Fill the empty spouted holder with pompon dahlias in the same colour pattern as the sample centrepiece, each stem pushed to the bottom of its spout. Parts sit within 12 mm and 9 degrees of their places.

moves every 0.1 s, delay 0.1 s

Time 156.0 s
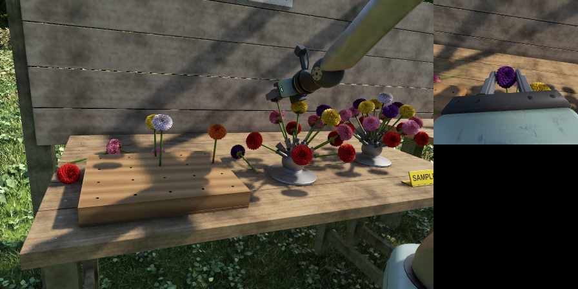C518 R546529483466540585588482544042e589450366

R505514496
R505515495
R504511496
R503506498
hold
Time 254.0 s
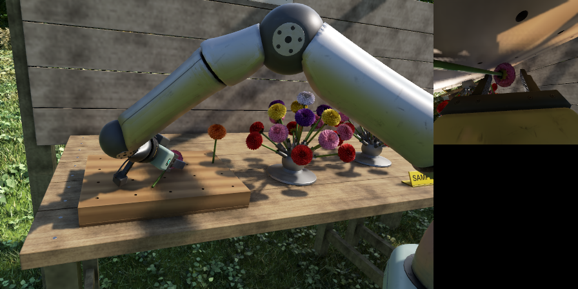C518 R473571437535546582417475550062e524493366

hold
hold
R499499499
R498498497
R496495491
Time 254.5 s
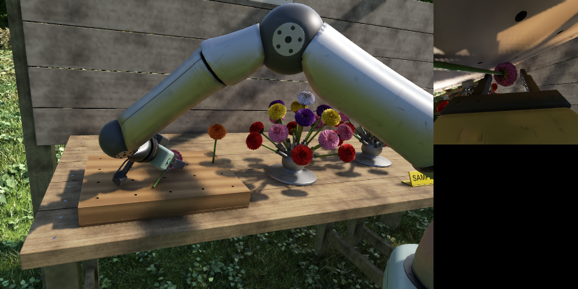C518 R473571436535546582417475550062e524493366

R494492486
R492489481500502501500
R493487481500504503500
R497485486499509509500
R503483493498516514500
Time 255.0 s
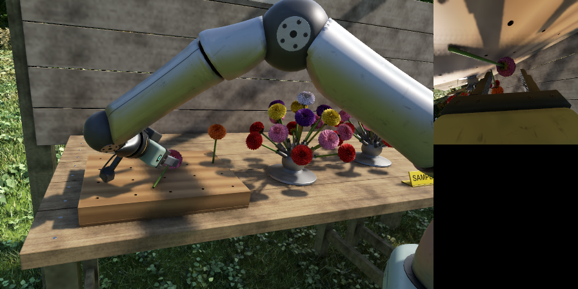C518 R469565428536548580420472553062e524492362

R507482499497520517500
R508482501497521518500
R509483503498522518500
R508486504497523518500
R508488505497524517500
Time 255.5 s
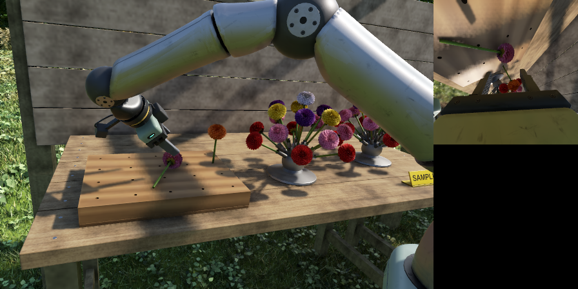C518 R473556427545566560460455579062e528487366

R508490506496523516500
R507492506496524516500
R507494507496524515500
R506496507495524514500
R505497508494525513500
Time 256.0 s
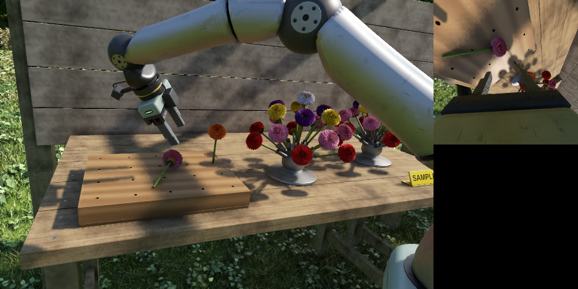C518 R477551431544583533513457589062e532485374

R504499509494525512500
R504501509493525512500
R503501509492526511500
R502503510491526510500
R501504510491525509500
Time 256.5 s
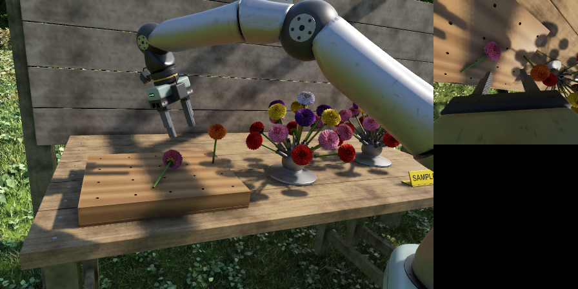C518 R479551436532595501563478574062e536488386

R501503510490525508500
R500505510489526507500
R499506511488526507500
R498505511487525506500
R498506511486524504500
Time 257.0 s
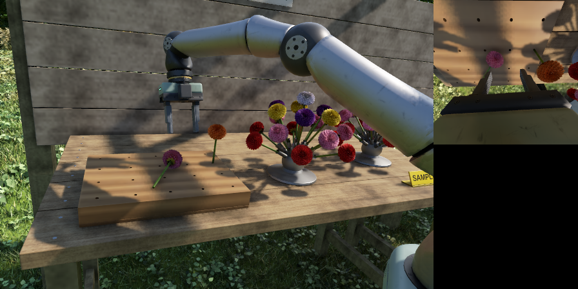C518 R479553442511595470593500537062e540495399

R497506510485524504500
R496506509485524503500
R495506506485521502500
R495506502487517502500
R496505500491512501500
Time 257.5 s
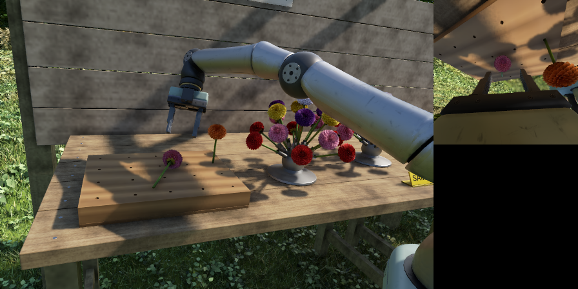C518 R477557446488582444599509493062e545508411

R496504499494507500500
R497503499497503500500
hold
hold
hold
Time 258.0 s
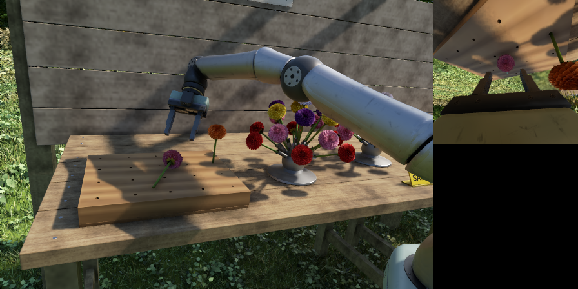C518 R475558446483578440598508482062e546510414

R499506496
R497512491501500500496
R496518487
R496522485501500500496
R495522485501500500496
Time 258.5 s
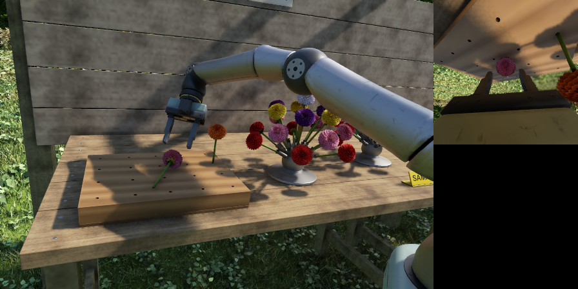C518 R474564441483578440598509483055e547506412

R495519486
R496514489
R498510492
R499505496
R500502499
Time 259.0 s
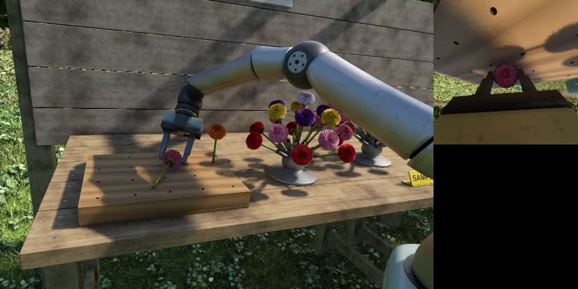C518 R472573435483579441598509483054e546502410

hold
R500500500500500500496
hold
hold
R500500500500500500496
hold
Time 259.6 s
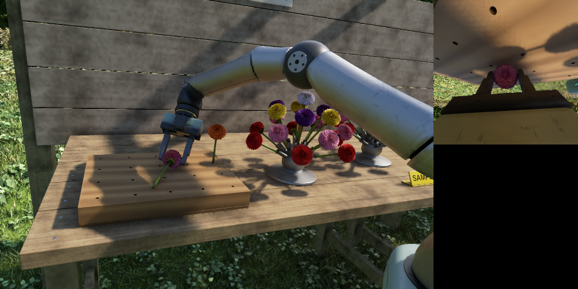C518 R472573435482579441598509483051e546502410

R500500500500500500496
hold
R500498500500500500496
R500493500
R500487500500500500496
R500482500
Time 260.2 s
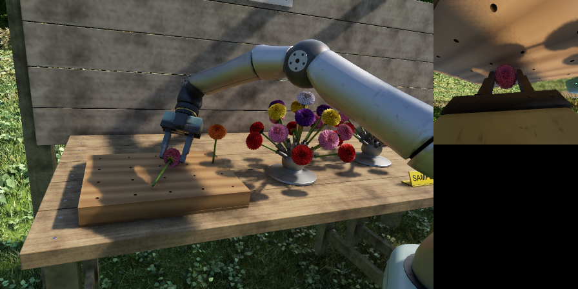C518 R472571435483579441598509483047e546502409

R500479500500500500496
R500480500
R500484500500500500496
R500490500
R500495500500500500506
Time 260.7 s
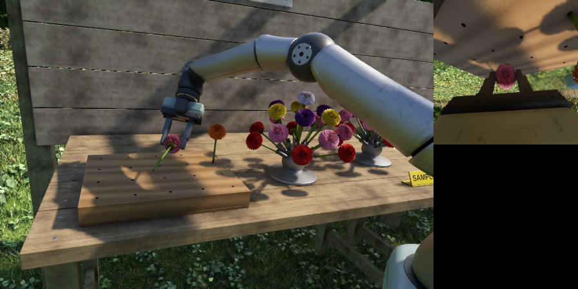C518 R472561435482579441598509483044e547498408

hold
R500500500500500500506
hold
R502496502500499500500
R505489505502496501506
R512480511506492504500
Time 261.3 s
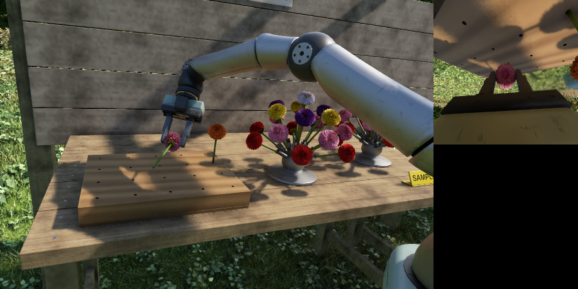C518 R473560435483579441598509483043e547498408

R520471519510486506500
R527467525513481507500
R529468527514478507500
R530469527514477507500
R530471527514476506500
